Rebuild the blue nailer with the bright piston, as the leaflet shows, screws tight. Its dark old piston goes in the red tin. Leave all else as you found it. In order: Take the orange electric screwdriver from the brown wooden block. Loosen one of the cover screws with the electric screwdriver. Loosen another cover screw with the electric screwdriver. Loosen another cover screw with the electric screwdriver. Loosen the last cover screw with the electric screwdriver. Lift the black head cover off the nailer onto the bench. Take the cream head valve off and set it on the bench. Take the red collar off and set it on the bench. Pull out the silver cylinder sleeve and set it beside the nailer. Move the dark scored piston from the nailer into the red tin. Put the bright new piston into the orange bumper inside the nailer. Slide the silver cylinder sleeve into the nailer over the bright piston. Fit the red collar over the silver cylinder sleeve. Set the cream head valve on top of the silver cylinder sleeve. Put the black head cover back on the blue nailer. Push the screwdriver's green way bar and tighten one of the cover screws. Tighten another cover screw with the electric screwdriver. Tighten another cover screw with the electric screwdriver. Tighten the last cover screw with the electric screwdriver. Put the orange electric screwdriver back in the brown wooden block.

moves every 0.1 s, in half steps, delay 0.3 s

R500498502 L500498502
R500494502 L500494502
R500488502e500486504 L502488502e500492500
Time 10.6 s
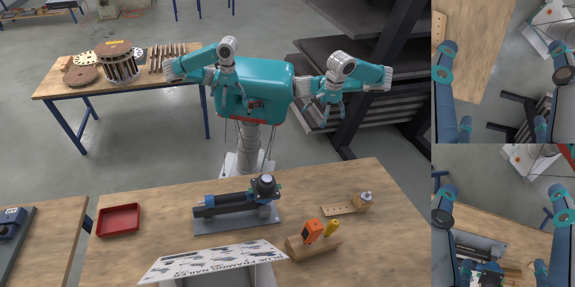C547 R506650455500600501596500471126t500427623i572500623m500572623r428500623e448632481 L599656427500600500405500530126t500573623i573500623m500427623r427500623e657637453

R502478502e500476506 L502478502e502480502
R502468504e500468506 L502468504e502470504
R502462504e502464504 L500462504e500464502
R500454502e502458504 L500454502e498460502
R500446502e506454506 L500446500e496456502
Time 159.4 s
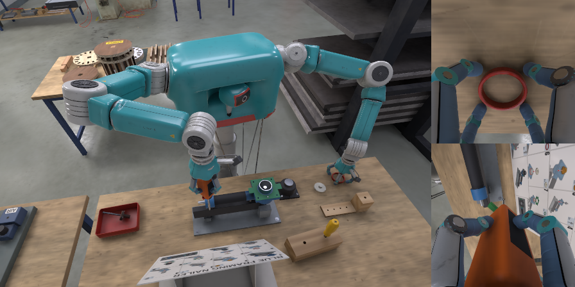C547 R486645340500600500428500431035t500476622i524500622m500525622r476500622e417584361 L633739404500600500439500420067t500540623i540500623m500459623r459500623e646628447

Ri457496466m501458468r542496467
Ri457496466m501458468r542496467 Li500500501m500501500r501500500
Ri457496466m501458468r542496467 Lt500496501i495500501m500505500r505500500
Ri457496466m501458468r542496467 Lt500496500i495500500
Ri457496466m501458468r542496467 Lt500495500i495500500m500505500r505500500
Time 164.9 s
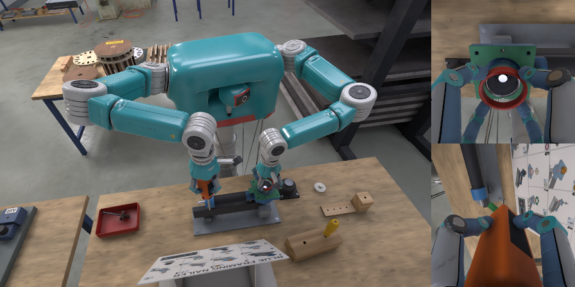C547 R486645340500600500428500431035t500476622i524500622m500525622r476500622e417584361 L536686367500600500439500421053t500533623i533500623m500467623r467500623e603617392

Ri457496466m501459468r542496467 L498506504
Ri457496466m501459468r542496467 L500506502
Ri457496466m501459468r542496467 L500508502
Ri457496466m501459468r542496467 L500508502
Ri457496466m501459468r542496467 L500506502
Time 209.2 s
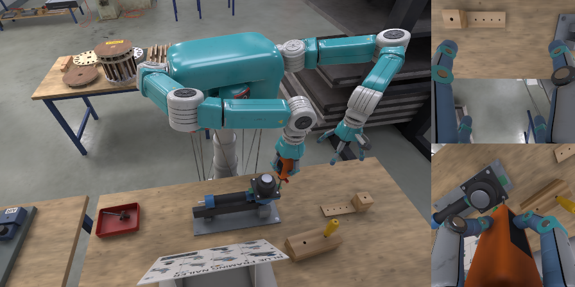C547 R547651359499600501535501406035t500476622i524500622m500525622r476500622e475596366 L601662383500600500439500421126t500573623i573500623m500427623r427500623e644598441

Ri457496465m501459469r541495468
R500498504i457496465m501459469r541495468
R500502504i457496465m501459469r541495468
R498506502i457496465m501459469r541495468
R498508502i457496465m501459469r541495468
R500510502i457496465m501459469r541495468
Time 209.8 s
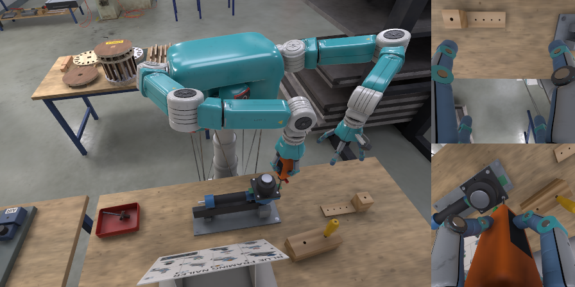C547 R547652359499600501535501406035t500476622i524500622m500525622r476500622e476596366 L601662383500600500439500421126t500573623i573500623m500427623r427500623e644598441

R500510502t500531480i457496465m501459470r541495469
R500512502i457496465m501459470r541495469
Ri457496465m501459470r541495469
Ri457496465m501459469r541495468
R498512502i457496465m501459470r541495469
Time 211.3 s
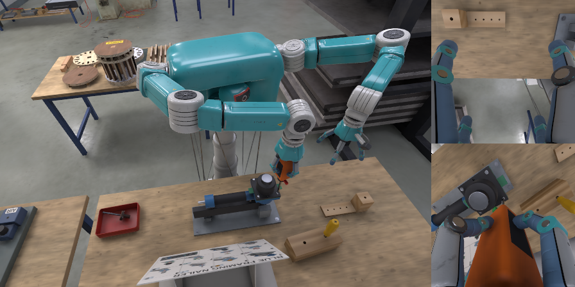C547 R547654359500600500535501406035t500477622i524500622m500525622r476500622e476598365 L601661383500600500439500421126t500573623i573500623m500427623r427500623e644598441

R500512502i457496465m501459470r541495469
Ri457496465m501459470r541495469
R498512502i457496465m501459470r541495469
Ri457496465m501459470r541495469
R498512500i457496465m501459470r541495469
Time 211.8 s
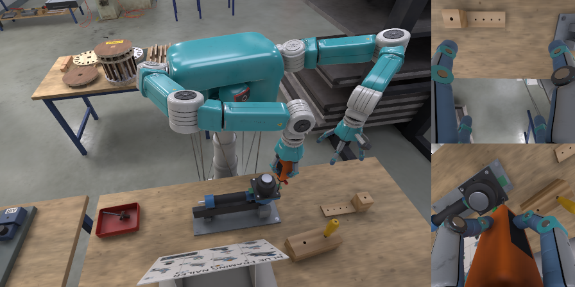C547 R547654359500600500535500406035t500477622i524500622m500525622r476500622e476598365 L601661383500600500439500421126t500573623i573500623m500427623r427500623e644598441

Ri457496465m501459470r541495469
R500512502i457496465m501459470r541495469
Ri457496465m501459470r541495469
Ri457496465m501459470r541495469
Ri457496465m501459470r541495469
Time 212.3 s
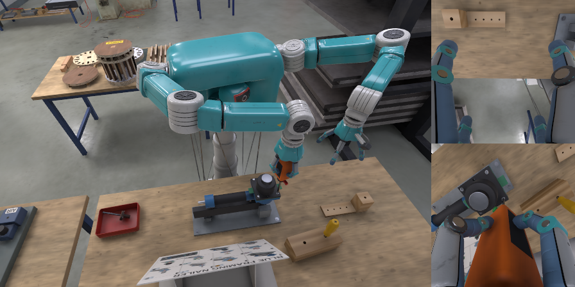C547 R547654359500600500535500406035t500477622i524500622m500525622r476500622e476598365 L601661383500600500439500421126t500573623i573500623m500427623r427500623e644598441

Ri457496465m501459470r541495469
Ri457496465m501459469r541495469
Ri457496465m501459469r541495469
R498512502i457496465m501459470r541495469
Ri457496465m501459470r541495469
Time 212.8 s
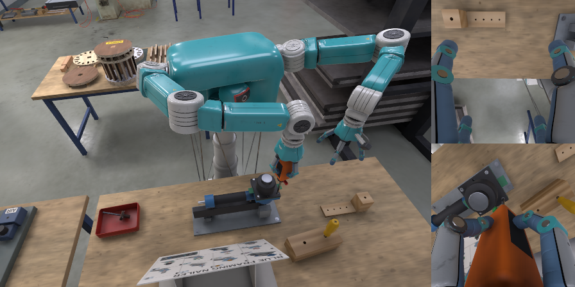C547 R547654359500600500535500406035t500477622i524500622m500525622r476500622e476598365 L601661383500600500439500421126t500573623i573500623m500427623r427500623e644598441

Ri457496465m501459470r541496469
R500512500i457496465m501459469r541496469
Ri457496465m501459469r541496469
Ri457496465m501459469r541496469
R498512502i457496465m501459469r541496469
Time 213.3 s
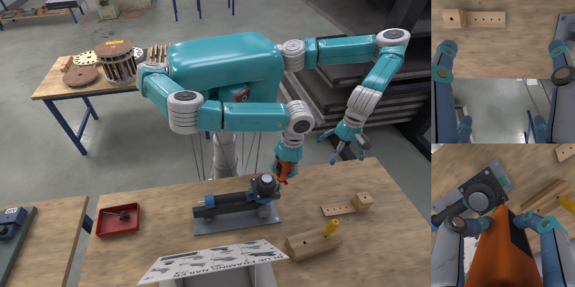C547 R547655359500600500535500406035t500477622i524500622m500525622r476500622e476598365 L601661383500600500439500421126t500573623i573500623m500427623r427500623e644598441

Ri457496465m501459469r541496469
Ri457496465m501459469r541496469
Ri457496465m501459469r541496469
Ri457496465m501459469r541496469
Ri457496465m501459469r541496469
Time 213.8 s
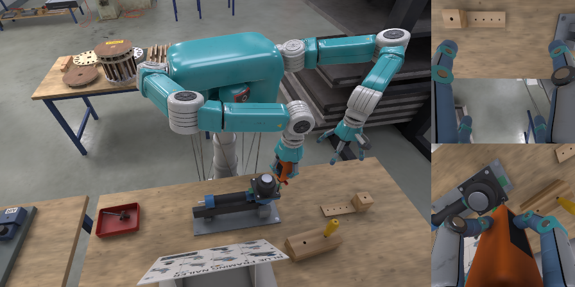C547 R547655359500600500536500407035t500477622i524500622m500525622r476500621e476598365 L601661383500600500439500421126t500573623i573500623m500427623r427500623e644598441

Ri457496465m501459469r541496469
Ri457496465m501459469r541496469
R498512502500502500500i457496465m501459469r541496469
R498510502500492500500i457496465m501459469r541496469
R500504502500484500500i457496465m501459469r541496469
R500494502i457496465m501459469r541496469
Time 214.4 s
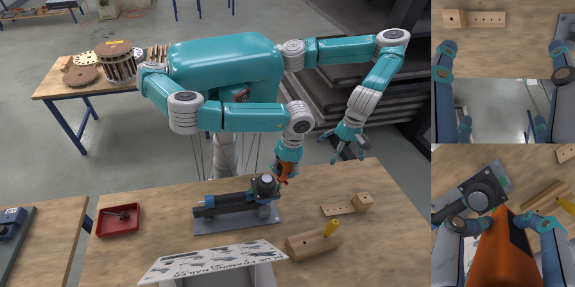C547 R547655359500600500538500407035t500477622i524500622m500525622r476500621e475598365 L601661383500600500439500421126t500573623i573500623m500427623r427500623e644598441

R496482498500496500500i457496465m501459469r541496469
R487466489500494500500i457496465m501459469r541496469
R469460484500486500500i457496465m501459469r541496469
R445474480500476500500i457496465m501459469r541496469
R429490489500470500500i457496465m501459469r541496469
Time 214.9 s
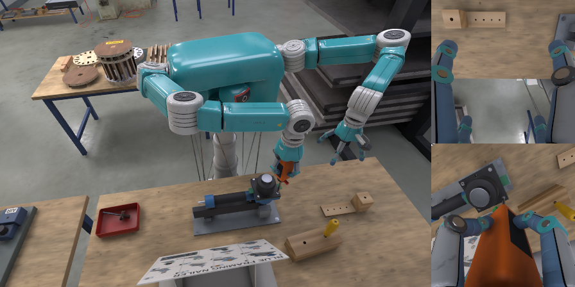C547 R546652358500600500547500412035t500477622i524500622m500525622r476500622e474597365 L601662383500600500439500421126t500573623i573500623m500427623r427500623e644598441

R423496513500466500500i457496465m501459469r541496469
R431496540500466500500i457496465m501459469r541496469e431492479
R452494561500466500500i457496465m501459469r541496469e456486491
R473494570500470502500i457496465m501459469r541496469
R494496566502476502500i457496465m501459469r541496469
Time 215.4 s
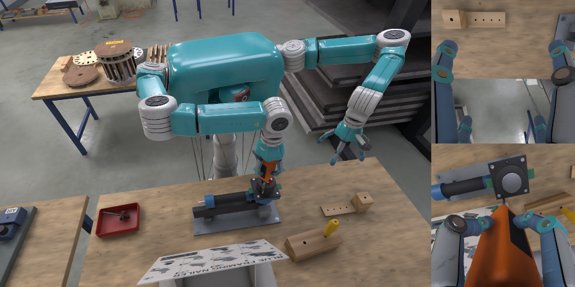C547 R529649359500600500569500428035t500477622i524500622m500525622r476500622e456595358 L601662383500600500439500421126t500573623i573500623m500427623r427500623e644598441

R509498553502486500500i457496465m501459469r541496469
R512506537i457496465m501459469r541496469
R507510522500502500500i457496465m501459469r541496469
R501506510i457496465m501459469r541496469
Ri457496465m501459469r541496469
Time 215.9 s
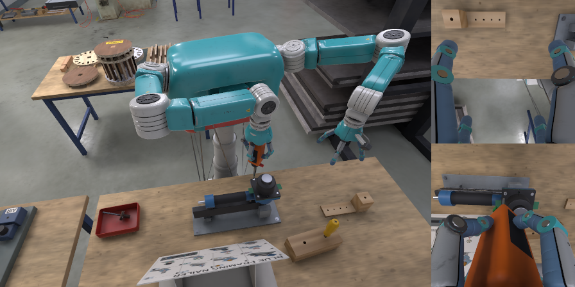C547 R527650373500600500581500442035t500477622i524500622m500525622r476500622e456594358 L601662383500600500439500421126t500573623i573500623m500427623r427500623e644598441

Ri457496465m501459469r541496469
R500496502i457496465m501459469r541496469
Ri457496465m501459469r541496469
R498498500i457496465m501459469r541496469
R498498498i457496465m501459469r541496469
R498498498i457496465m501459469r541496469
Ri457496465m501459469r541496469
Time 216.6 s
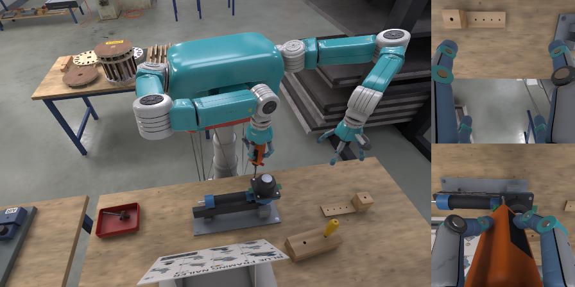C547 R527651374500600500581501441035t500477622i524500622m500525622r476500622e457595358 L601662383500600500439500421126t500573623i573500623m500427623r427500623e644598441

Ri457496465m501459469r541496469
Ri457496465m501459469r541496469
Ri457496465m501459469r541496469
R498502504i457496465m501459469r541496469
R498508504i457496465m501459469r541496469
R500510502i457496465m501459469r541496469
R500508502i457496465m501459469r541496469
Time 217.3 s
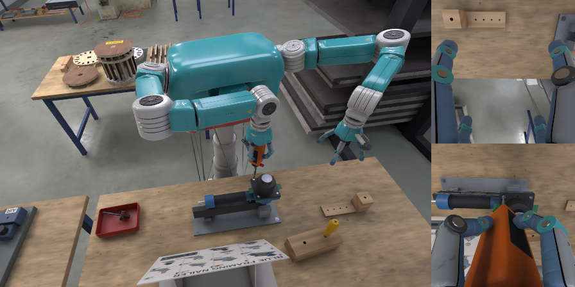C547 R527652374499600500581501441035t500477622i524500622m500525622r476500622e457595358 L601662383500600500439500421126t500573623i573500623m500427623r427500623e644598441

R500510502i457496465m501459469r541496469
R498512502i457496465m501459469r541496469
Ri457496465m501459469r541496469
Ri457496465m501459469r541496469
Ri457496465m501459469r541496469
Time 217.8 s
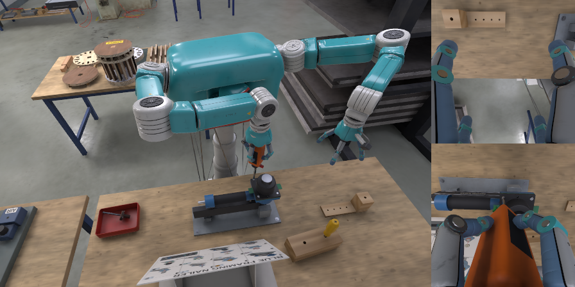C547 R527654374500600500581500441035t500477622i524500622m500525622r476500622e457596358 L601661383500600500439500421126t500573623i573500623m500427623r427500623e644598441

Ri457496465m501459469r541496469
Ri457496465m501459469r541496469
R500510502i457496465m501459469r541496469
Ri457496465m501459469r541496469
Ri457496465m501459469r541496469
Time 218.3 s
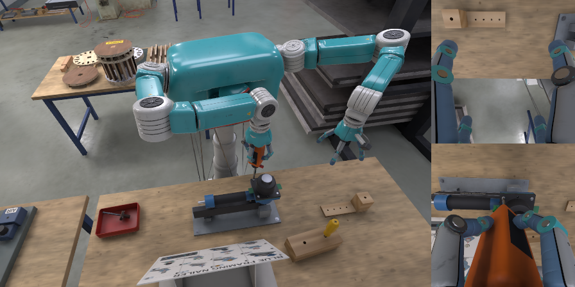C547 R527654374500600500581500441035t500477622i524500622m500525622r476500622e457596358 L601662383500600500439500421126t500573623i573500623m500427623r427500623e644598441

R498512502i457496465m501459469r541496469
Ri457496465m501459469r541496469
Ri457496465m501459469r541496469
Ri457496465m501459469r541496469
Ri457496465m501459469r541496469
